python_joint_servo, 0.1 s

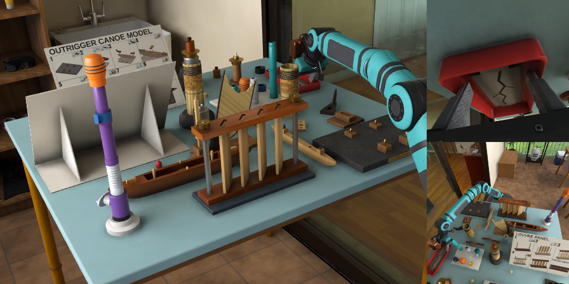R joints -4 35 57 6 53 -11, 1118 103 30, 56 13 -82, -23 97 0, 72. Camera -693 697 724, 89 -12 -44, -17 -98 -7
arm.servo_j([-0.078, 0.617, 0.987, 0.112, 0.929, -0.193])
arm.gripper.move(0.072)

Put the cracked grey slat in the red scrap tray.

arm.servo_j([-0.077, 0.605, 0.936, 0.109, 0.984, -0.187])
arm.gripper.move(0.082)
